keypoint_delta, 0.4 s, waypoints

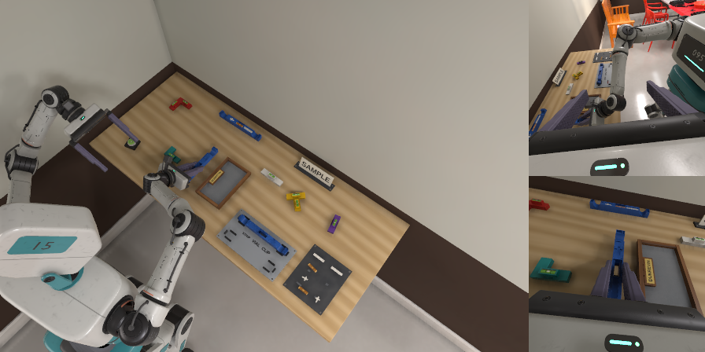R -298 1396 812, 48 61 62, 79 0 -61, 23. L -490 1075 680, 70 51 -50, -57 -2 -82, 128. Base. Camera 1439, -1 88 48, 100 2 0

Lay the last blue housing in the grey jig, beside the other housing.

R521472463548501464520501464 L500500500 B500500500
